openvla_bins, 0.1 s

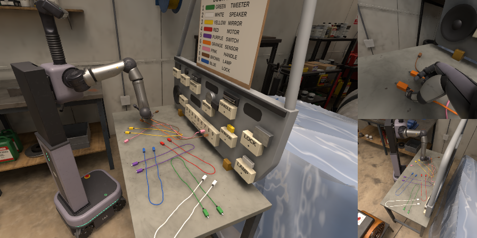R -251 -5 1330, -53 46 71, 62 -36 70, 16, tips 12 19 104, 13 59 105, 6 36 62, -8 34 55. Base. Camera 673, 3 -88 -48

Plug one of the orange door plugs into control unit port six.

125 129 131 128 128 128 52 128 128 128 128 128 128 128 128 128 128 128 128 128 128 128
